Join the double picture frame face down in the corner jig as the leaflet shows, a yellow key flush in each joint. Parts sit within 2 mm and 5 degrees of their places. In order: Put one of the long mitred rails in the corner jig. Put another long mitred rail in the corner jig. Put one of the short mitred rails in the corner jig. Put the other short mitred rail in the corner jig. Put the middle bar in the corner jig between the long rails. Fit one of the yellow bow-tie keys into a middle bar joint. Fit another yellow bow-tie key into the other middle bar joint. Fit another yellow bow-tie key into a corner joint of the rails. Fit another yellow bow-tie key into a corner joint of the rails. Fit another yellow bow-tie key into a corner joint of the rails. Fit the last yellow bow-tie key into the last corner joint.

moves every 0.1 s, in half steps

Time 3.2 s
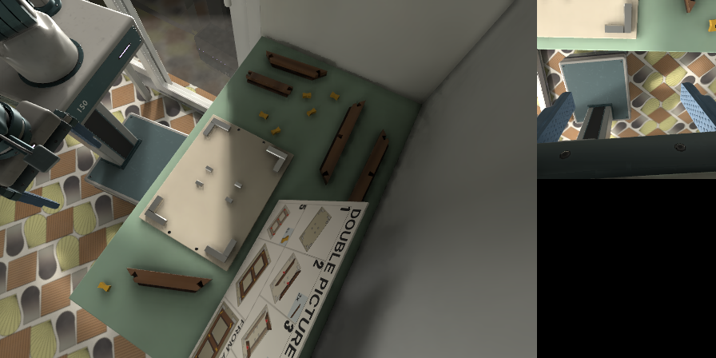C571 R416612292500600499460500408110e377510358

hold
B505500500
B517500500
B532500500
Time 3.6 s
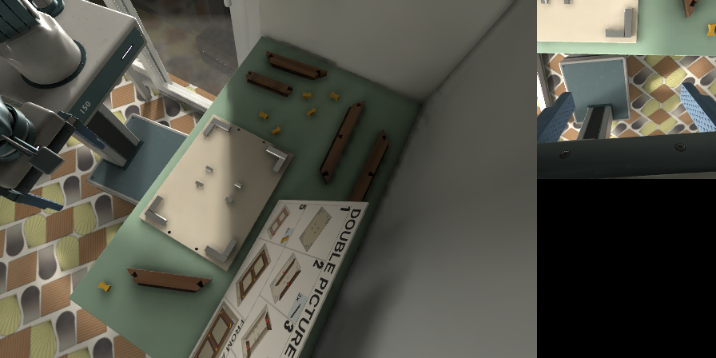C571 R418612291500600499460500408110e380510357

B545500500
B553500499
B555500499
B551500499
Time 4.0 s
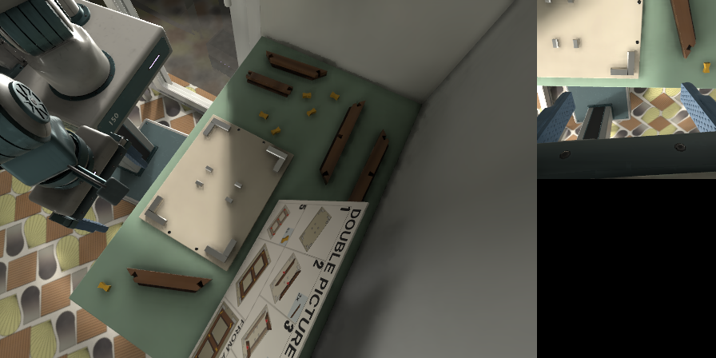C571 R441612281500600499460500408110e399510349

B542500500
B528500500
hold
hold
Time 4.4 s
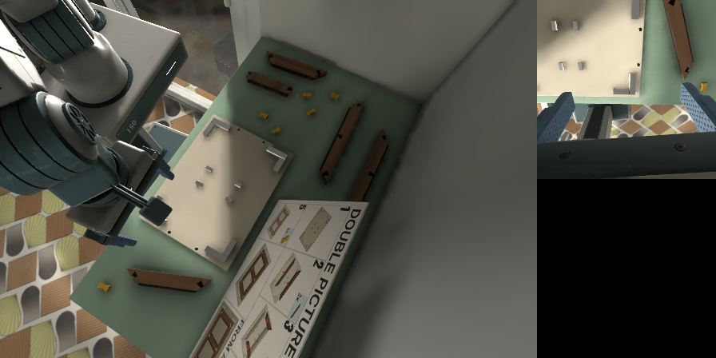C571 R450612277500600500460500408110e411510343

hold
hold
hold
hold
